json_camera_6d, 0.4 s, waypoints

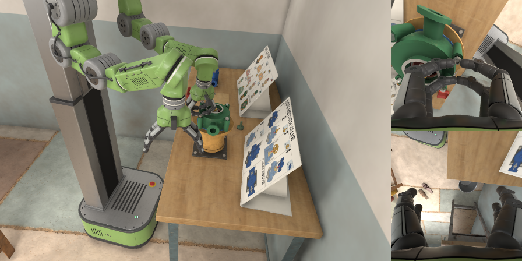R -66 47 787, -5 79 61, 100 1 7, 126, tips 18 -82 142, 18 82 142, -18 82 142, -18 -82 142. L 16 -76 1094, -9 67 74, -97 12 -22, 8, tips 19 12 130, 18 -11 130, -18 -6 130, -18 6 130. Base. Camera 836, 5 -78 -62
{"right": {"position": [-0.066, 0.047, 0.787], "rotation": [-0.047, -0.616, 0.786, 0.998, 0.012, 0.069], "gripper": 0.126, "thumb": [0.018, -0.082, 0.142], "index": [0.018, 0.082, 0.142], "middle": [-0.018, 0.082, 0.142], "ring": [-0.018, -0.082, 0.142]}, "left": {"position": [0.016, -0.076, 1.094], "rotation": [0.242, 0.736, -0.632, -0.966, 0.125, -0.224], "gripper": 0.008, "thumb": [0.019, 0.012, 0.130], "index": [0.018, -0.011, 0.130], "middle": [-0.018, -0.006, 0.130], "ring": [-0.018, 0.006, 0.130]}, "base": [0.000, 0.000, 0.000]}

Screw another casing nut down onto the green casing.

{"right": {"position": [-0.065, 0.047, 0.787], "rotation": [-0.048, -0.615, 0.787, 0.997, 0.012, 0.070], "gripper": 0.126, "thumb": [0.018, -0.083, 0.141], "index": [0.018, 0.082, 0.142], "middle": [-0.018, 0.082, 0.142], "ring": [-0.018, -0.082, 0.142]}, "left": {"position": [0.014, -0.074, 1.093], "rotation": [0.357, 0.718, -0.598, -0.928, 0.199, -0.315], "gripper": 0.008, "thumb": [0.019, 0.013, 0.130], "index": [0.018, -0.011, 0.130], "middle": [-0.018, -0.006, 0.130], "ring": [-0.018, 0.006, 0.130]}, "base": [0.000, 0.000, 0.000]}
